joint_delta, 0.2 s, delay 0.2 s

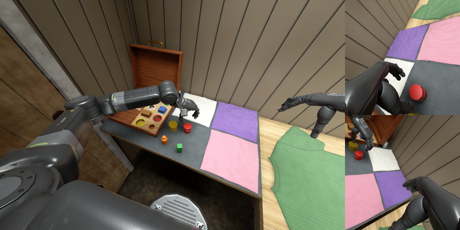R joints 68 69 -48 110 88 -75 2, 451 -300 1101, 0 0 -100, 82 57 0, 96, tips 15 -12 123, 21 106 124, 4 106 125, -13 107 122, -28 104 102. L joints 66 39 -73 102 62 -58 16, 489 74 933, 0 0 -100, -69 72 0, 62, tips 14 -8 124, 24 -85 125, 7 -85 125, -10 -40 66, -21 -39 60. Torso joints 340. Base. Head 18 48. Camera 73 23 1429, 62 21 -75, 31 -95 -1

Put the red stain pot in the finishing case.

Rt500500500i500500500r500500500 L446482482458456557481501t500500500i500500500m500500500r500500500l500500500 B500500500
